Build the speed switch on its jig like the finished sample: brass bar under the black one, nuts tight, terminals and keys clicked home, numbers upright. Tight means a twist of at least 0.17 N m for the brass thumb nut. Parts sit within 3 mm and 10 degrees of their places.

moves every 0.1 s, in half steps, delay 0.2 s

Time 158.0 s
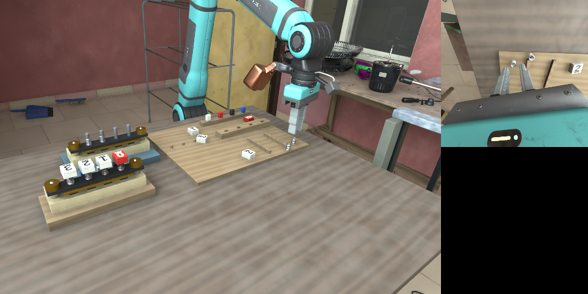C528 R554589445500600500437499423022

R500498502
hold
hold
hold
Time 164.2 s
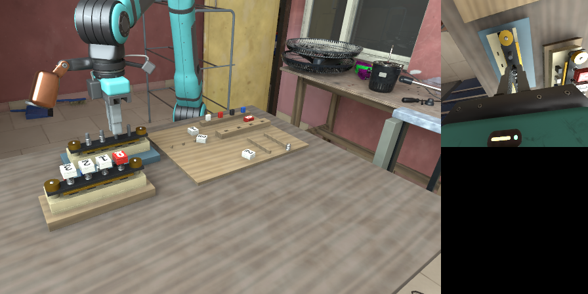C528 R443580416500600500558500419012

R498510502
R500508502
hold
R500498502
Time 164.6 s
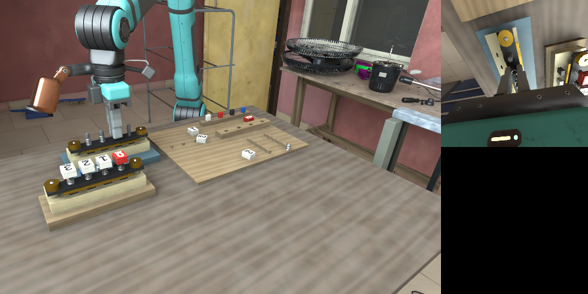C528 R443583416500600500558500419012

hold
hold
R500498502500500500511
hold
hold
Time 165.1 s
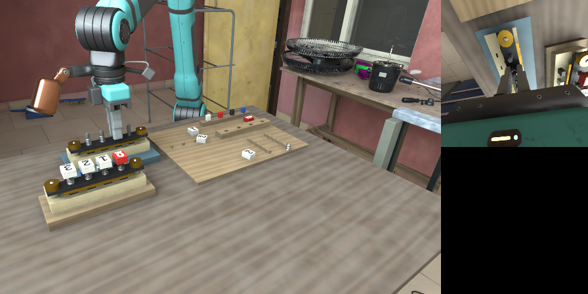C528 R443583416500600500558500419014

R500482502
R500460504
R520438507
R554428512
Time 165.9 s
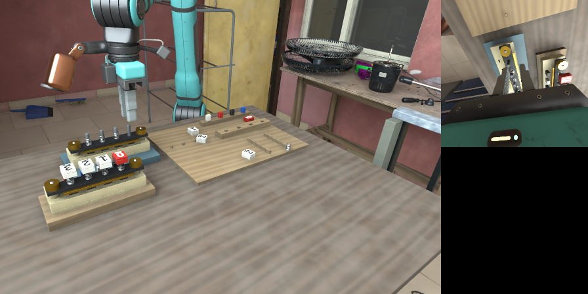C528 R454571418500600500558500419023

R651496529
R651504529
R651510529
R651514531
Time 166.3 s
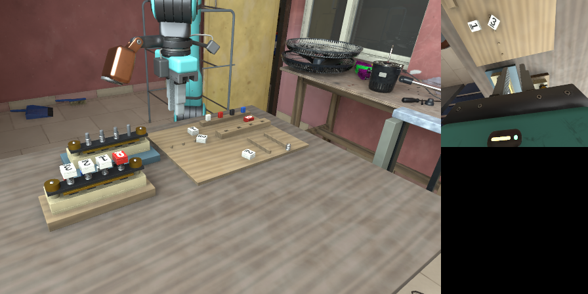C528 R480569423499600500558500419023

R649518531
R649522529
R649528529
R649534529
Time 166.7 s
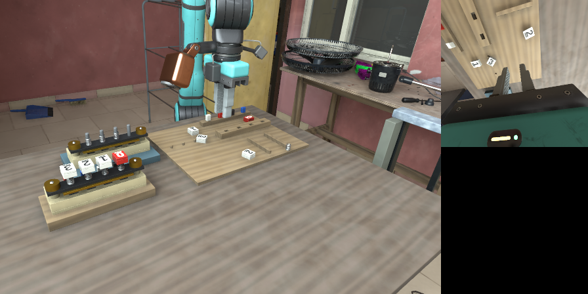C528 R507572428499600500558500419023

R641540530
R631544526
R611548523
R589550517
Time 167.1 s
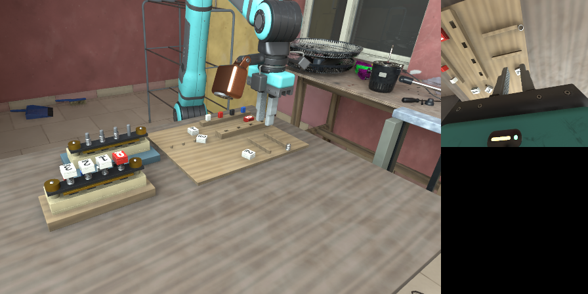C528 R533578433499600500558500419023

R558548512
R530544507
R512532504
hold
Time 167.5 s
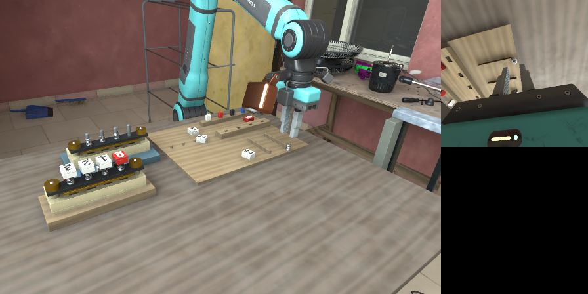C528 R548587436500600500558500418023

R500502502
hold
hold
R500498502
R498506502
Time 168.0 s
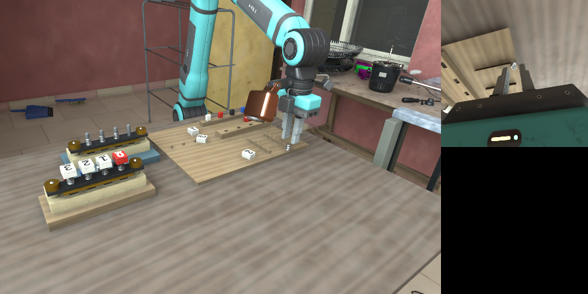C528 R549591436500600500558500419023

R498514502
R498520502
R498518502
hold
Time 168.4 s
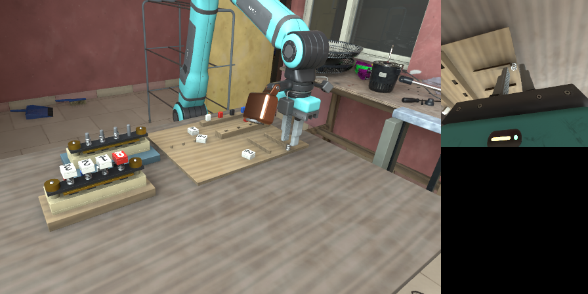C528 R549593436500600500558500419023

R500502502
hold
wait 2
R500496502500500500487
hold
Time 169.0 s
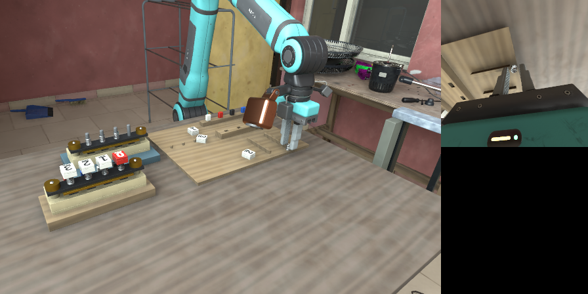C528 R549595436500600500558500419023

hold
hold
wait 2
R498476504
R494454502
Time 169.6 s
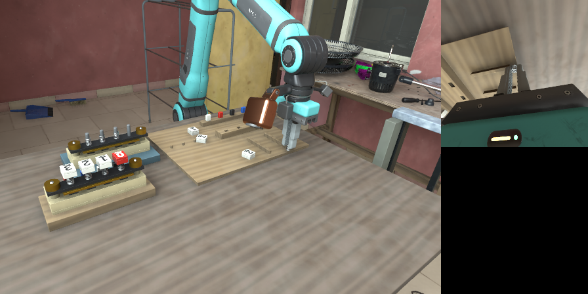C528 R549595436500600500558500419011

R468428499
R438420494
R402422487
R379432484
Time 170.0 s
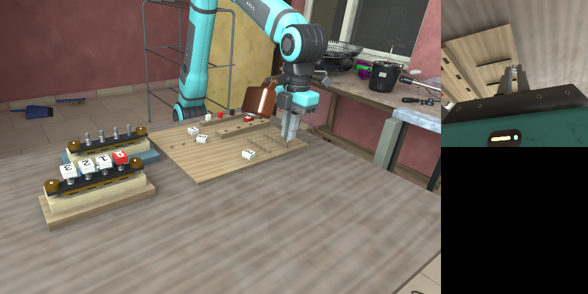C528 R546587436500600500558500419011

R365442482
R361448480
R357452480
R355456480
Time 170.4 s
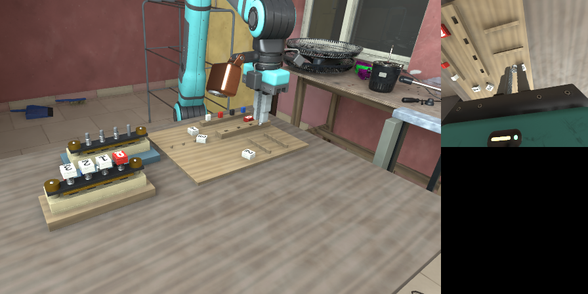C528 R525575432501600500558500419011

R355462480
R355468480
R353472481
R351474481
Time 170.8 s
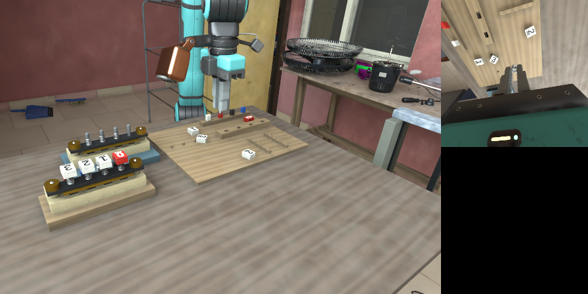C528 R499568428501600500558500419011

R351480479
R353486479
R359496480
R373508484
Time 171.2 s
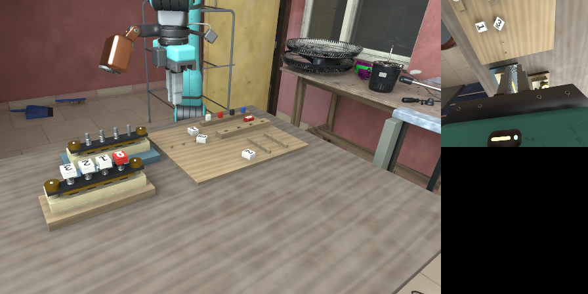C528 R473564424501600500558500419011

R402528489
R434542492
R468548497
R488542498
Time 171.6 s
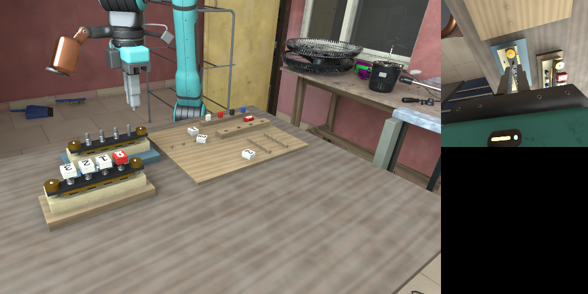C528 R452566421501600500558500419011

R498524502
hold
hold
hold
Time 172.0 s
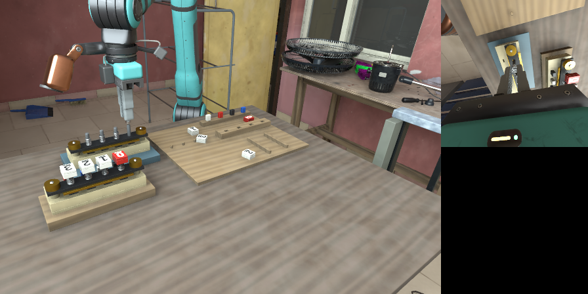C528 R449573420500600500558500419011

R500498502
hold
R500500502
R500502502
R500506504
R500508504
R500510504
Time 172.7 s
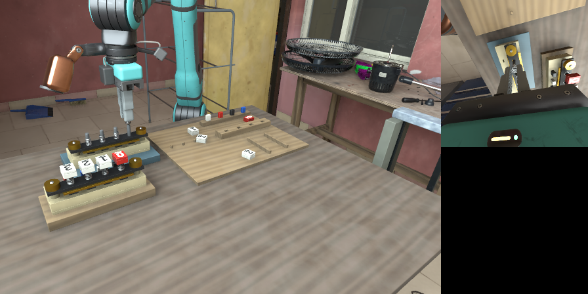C528 R449574420500600500558500419011

R500510502
R500510502
R500510502
R500510502
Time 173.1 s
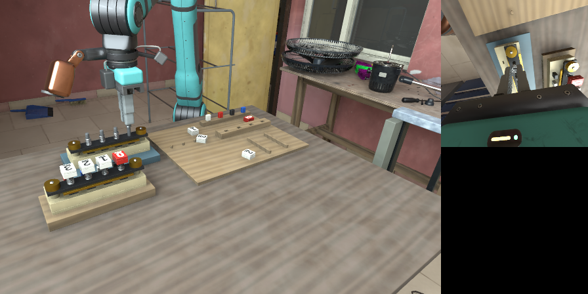C528 R449576421500600500558500419011

R500512502
R500512502
R500512504
R500510504
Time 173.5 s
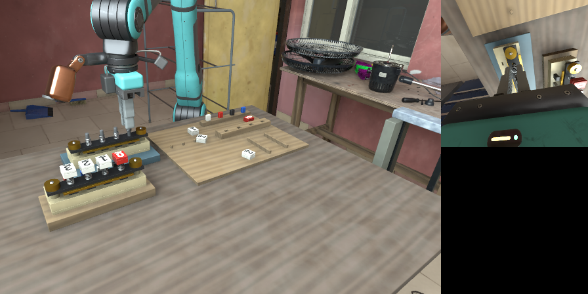C528 R449579420500600500558500419011

R500510502
R498506502
hold
hold
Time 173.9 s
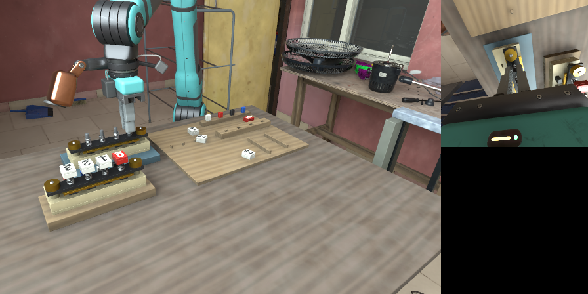C528 R449581420500600500558500419011

R500498502
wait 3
R500498502498500500510
hold
hold
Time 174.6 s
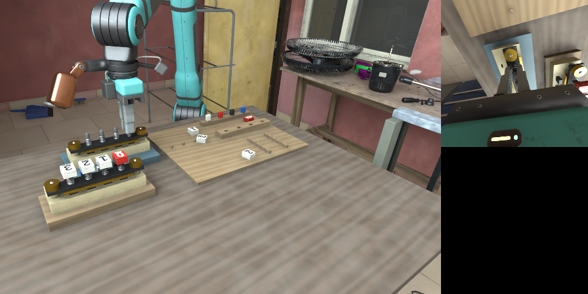C528 R449581420500600500558500419011

hold
R502492504500498500500
R506474510500494500500
R517454521500484500500
R540442549500460500500
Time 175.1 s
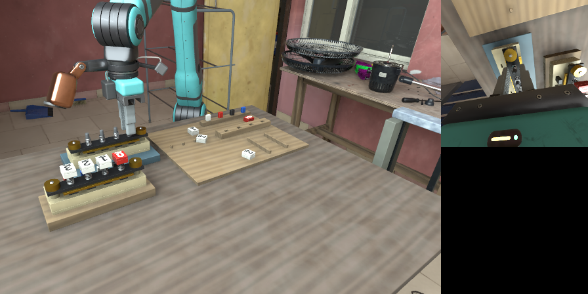C528 R449582420500600500558500419021

R564446576500436500500
R585462599500414500500
R597480611500404500500
R602500617500400500500
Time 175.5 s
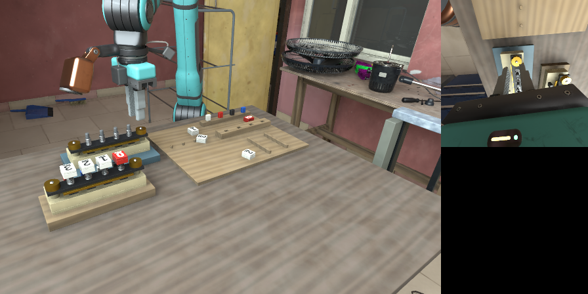C528 R455573427500600500574500433021

R602514617500398498500
R602526617502400498500
R600536613502402498500
R593548607502408500500
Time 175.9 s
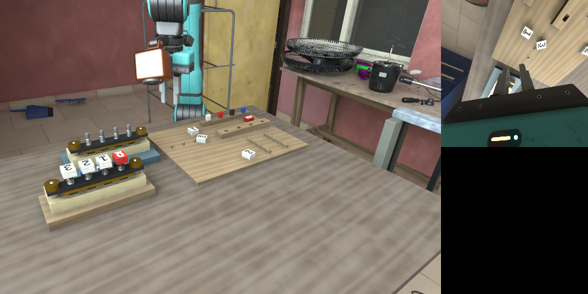C528 R473572447499600499599501487021

R581558594500420498500
R558566570500442498500
R537570545500464498500
R517562521502482498500
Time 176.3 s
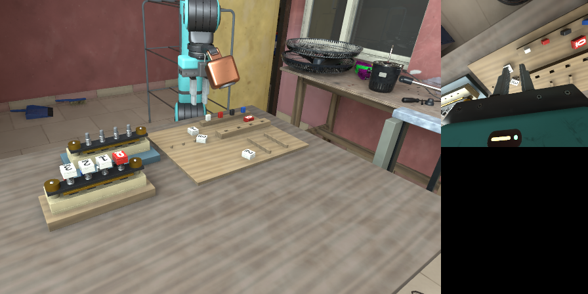C528 R490580466499600500590501544021

R506548508
R500526502
hold
hold
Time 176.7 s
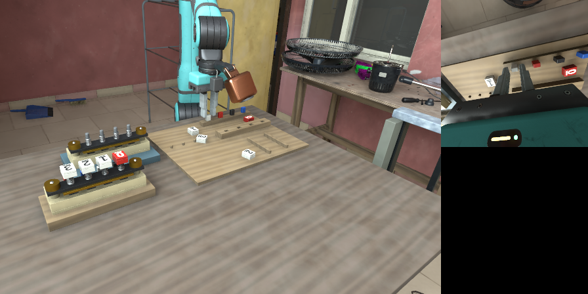C528 R494591472500600500581500559021

hold
R500496502498500500478
hold
hold
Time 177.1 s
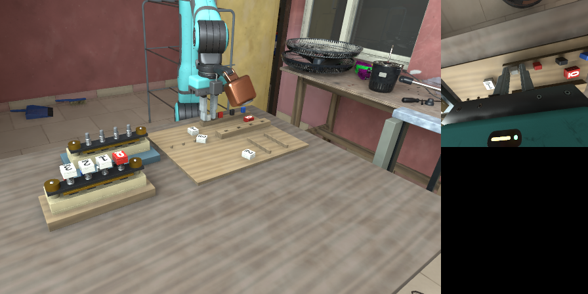C528 R494593472500600500581500558021

hold
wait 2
R498476502
R496450500
R484418488
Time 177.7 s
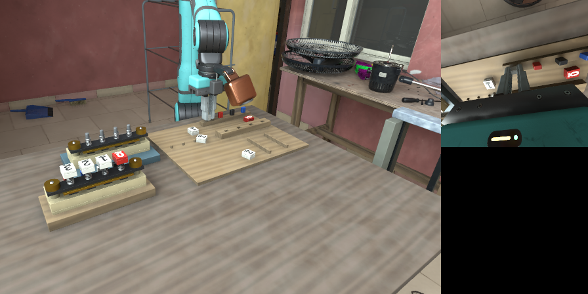C528 R495593472500600500581500559012

R465406471
R436410446
R412428425
R393448409
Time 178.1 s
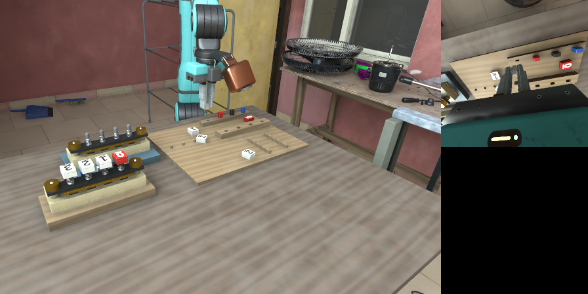C528 R492581470500600499581500559012

R387464403
R383476402
R383484402500502502500
R383494400
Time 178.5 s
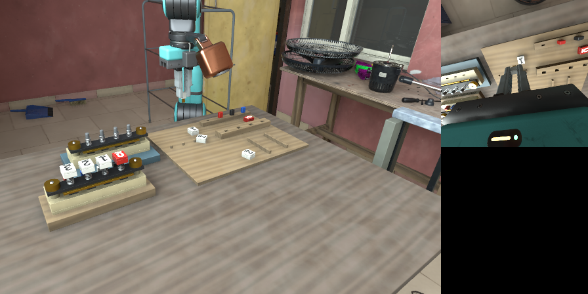C528 R475571455501600500581499558012

R385504402
R389518405
R399528415
R424544436
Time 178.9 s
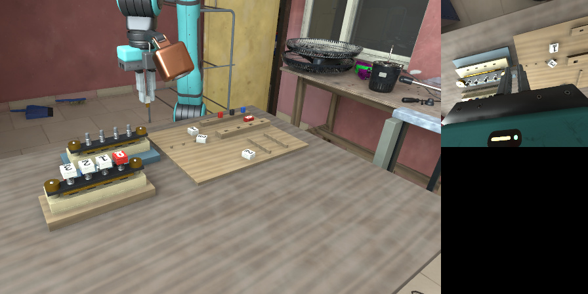C528 R455569436501600500582499558012

R449556460
R475556483
R490546494
R500526500
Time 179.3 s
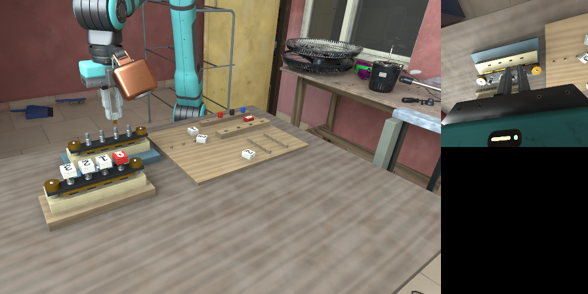C528 R440576423500600500582500558012

hold
hold
hold
hold
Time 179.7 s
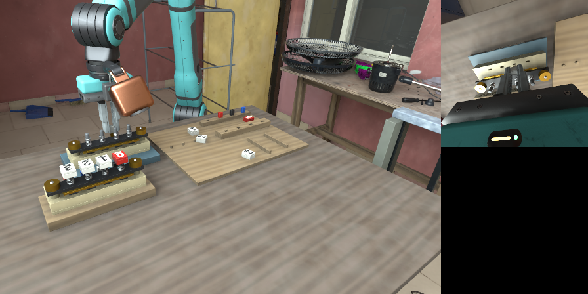C528 R439583422500600500582500558012

R500500502
R500504502
R500510502
R500512502
R500512502
R500510502
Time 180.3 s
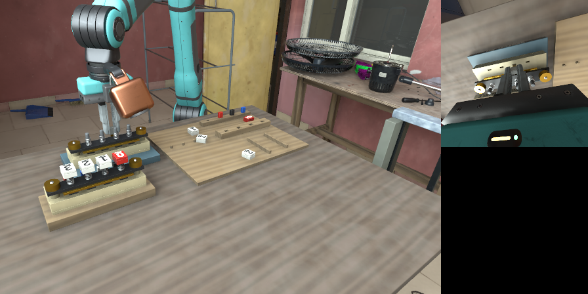C528 R439584422500600500582500558012

R500508502
hold
hold
hold
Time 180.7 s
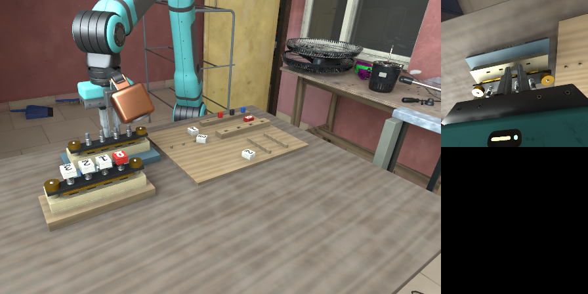C528 R439586422500600500582500558012

R500510502
R500524502
R500534502
R500538502
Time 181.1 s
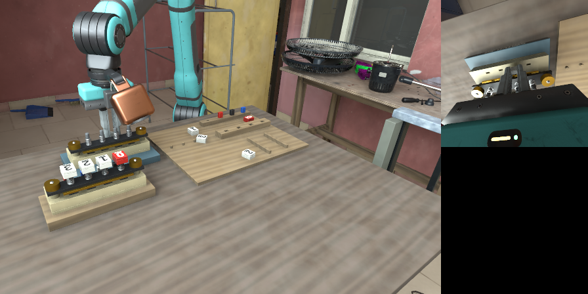C528 R439587422500600500582500558012

R500540502
R500536502
R500522502
R500508502
R500504502
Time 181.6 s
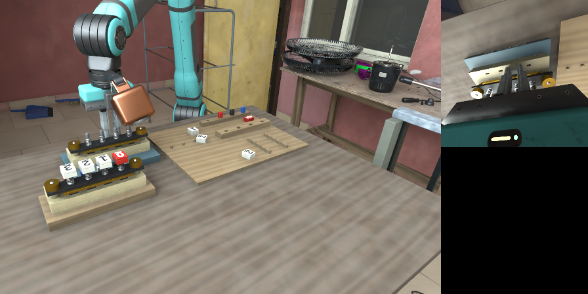C528 R439588422500600499582501558012

hold
hold
R500498502
R500494502
R500492502
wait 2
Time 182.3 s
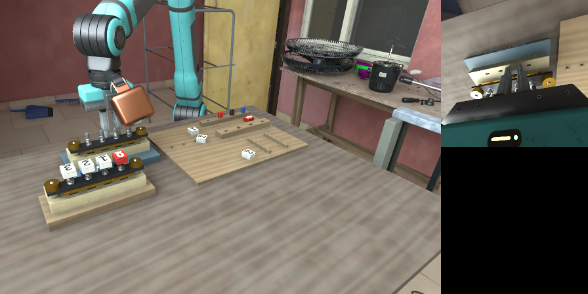C528 R439588422500600500582500558012

R500496504
hold
hold
hold
R500496502
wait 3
R500496502498500500510
hold
hold
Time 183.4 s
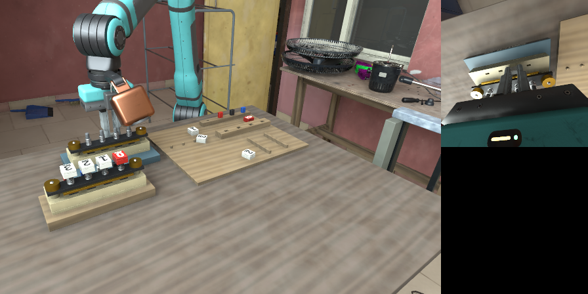C528 R439588422500600500582500558012

hold
R500492502
R500470504502500500500
R508446510
R535430531
